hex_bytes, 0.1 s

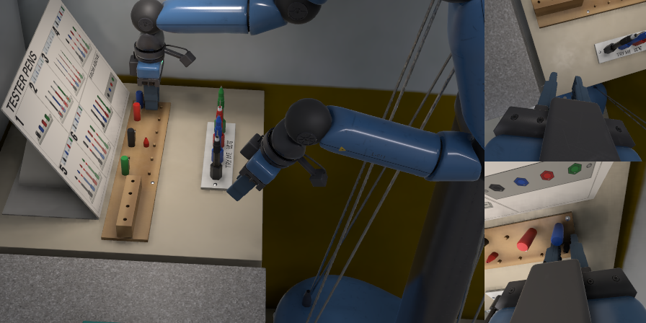R -161 1059 1415, 0 100 -1, 3 1 100, 21. L 41 939 1008, -44 87 23, 46 0 89, 30. Base. Camera 1943, 3 66 75, 100 -5 0

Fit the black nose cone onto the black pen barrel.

800800800800800800FFF800800800800800800AF8800800800
